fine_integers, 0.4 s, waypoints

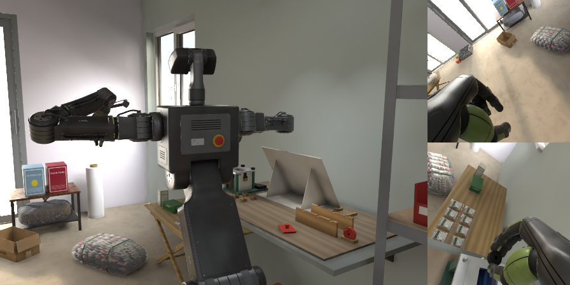R 544 -427 204, -2 1 -100, 99 -13 -3, 17, tips 15 32 124, 24 65 125, 5 64 125, -10 43 56, -22 42 51. L 330 328 352, 0 1 -100, -94 -34 -1, 9, tips 15 -29 124, 15 -64 125, 7 -44 74, -10 -40 66, -22 -39 60. Base. Camera -1271 533 571, 90 -42 -14, -42 -91 0
54417,-42671,20434,-23431,-20551,159,1703,1475,3216,12439,2431,6473,12534,537,6365,12534,-999,4293,5617,-2202,4200,5080,33018,32813,35246,-25618,18074,5,949,1513,-2949,12417,1541,-6406,12539,665,-4391,7426,-1019,-3996,6563,-2168,-3890,5950,0,0,0

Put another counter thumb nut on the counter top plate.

54490,-39548,20332,-21130,-22815,239,229,1477,4400,12006,2336,5884,12387,532,5654,12279,-1015,4275,5607,-2168,4202,5070,33001,32807,35250,-25613,18069,5,924,1503,-2970,12414,1535,-6379,12533,661,-4395,7440,-1024,-3990,6567,-2175,-3967,5869,14,23,2
